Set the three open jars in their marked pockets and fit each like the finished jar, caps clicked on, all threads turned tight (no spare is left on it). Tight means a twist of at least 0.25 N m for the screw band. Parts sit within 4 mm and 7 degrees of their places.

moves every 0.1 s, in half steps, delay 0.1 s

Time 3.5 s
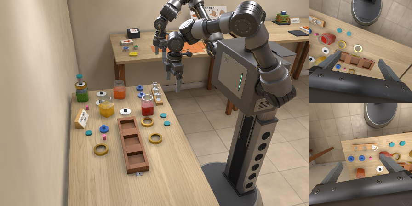C534 R512673628500600500533500406110e556584670 L525660521500600500533500406110e585570490

hold
R500496500 L500496500
R500486500e500488500 L500486500e500488500
R500474500e500472500 L500472500e500472500
R500460500e500458500 L500460500e500458500
R502450500e502452500 L502450498e502452500
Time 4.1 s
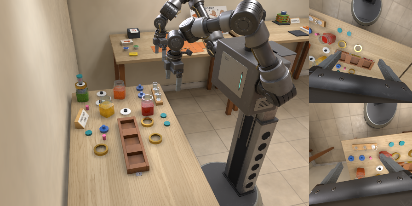C534 R512670628500600500533500406110e556579670 L524656521500600500533500406110e585566491

R502442500e504450498 L502444498e504450500
R500446500e504450498 L500446500e504452500
R500452498e500454498 L500452500e500454500
R500456498e500456500 L500456500e500456500
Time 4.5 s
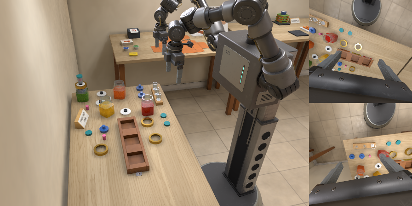C534 R512659628500600500533500406110e557570670 L525645521500600500533500406110e586556491

R500454500e500456500 L500456500e500456500
R500456500e500456500 L500458500e500456500
R502456500e500456500 L502456500e500456500
R502458500e500456500 L502456500e500456500
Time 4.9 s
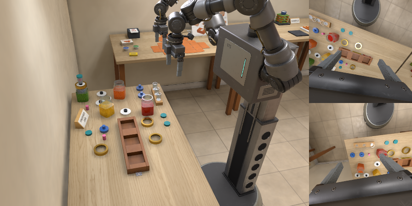C534 R512650628500600500533500406110e557561670 L524637521500600500533500406110e586547491

R500458500e500456500 L502456500e500456500
R500456500e500456500 L500456500e500456500
R500456500e498456500 L500458500e500456500
R500454500e500456500 L500456500e500456500
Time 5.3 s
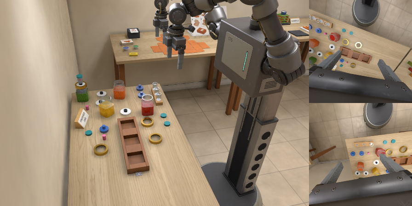C534 R512642628500600500533500406110e557552670 L525628521500600500533500406110e586539491

R500456498e498456500 L500458498e498456500
R502464498e496460502 L500464498e496458498
R502478500e494470504 L500476498e494468498
R500490500 L500490500
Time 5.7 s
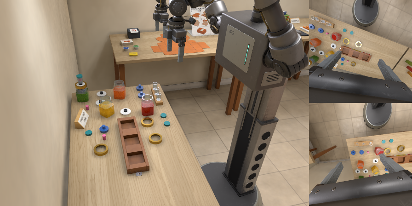C534 R513634628500600500533500406110e556544670 L525620521500600500533500406110e585531490

hold
hold
R500498500
hold
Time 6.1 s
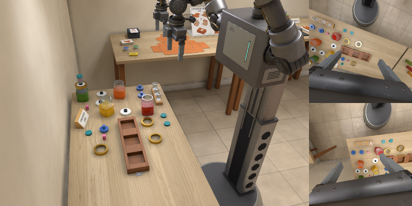C534 R512634628500600500533500406110e556544670 L524620521500600500533500406110e585530490

hold
B506500503
B519500509
B535501518
